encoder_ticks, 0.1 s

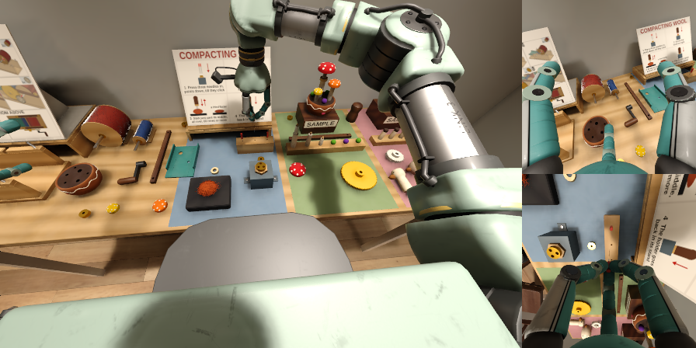R joints 103 11 -93 74 140 -114 131, 554 -23 164, 0 0 -100, 86 -51 0, 3, tips 0 -10 146, 8 5 146, -8 4 146. L joints 0 46 64 129 -124 99 -106, 384 480 271, 95 -24 -20, -16 -92 35, 142, tips 0 82 147, 71 -41 147, -71 -41 147. Torso joints 274. Base. Head -5 55. Camera 97 -4 498, 57 -5 -82, -9 -100 0
3222,2176,991,2887,3638,755,3534,3,0,-10,146,8,5,146,-8,4,146,2047,2568,2776,3519,639,3173,842,142,0,82,147,71,-41,147,-71,-41,147,274,0,0,2048,1990,2671

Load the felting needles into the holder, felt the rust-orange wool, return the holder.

3265,2215,983,3029,3670,777,3622,0,0,-5,143,2,1,142,-1,0,142,2047,2569,2776,3519,639,3174,843,142,0,82,147,71,-41,147,-71,-41,147,273,0,0,2048,1990,2671
